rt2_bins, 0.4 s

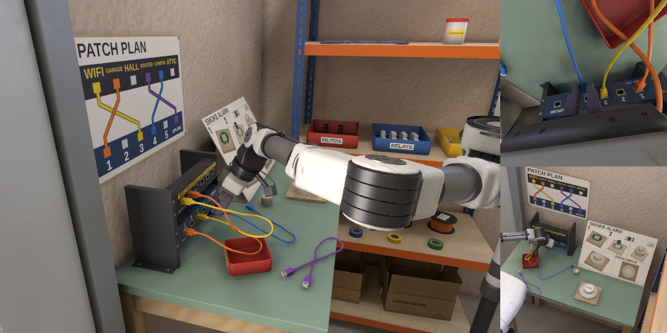R 812 33 984, 47 3 -88, -7 100 0, 12. Camera 476 733 1407, 32 -87 -37, -94 -35 0

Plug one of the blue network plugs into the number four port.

0 139 129 128 128 128 128 254
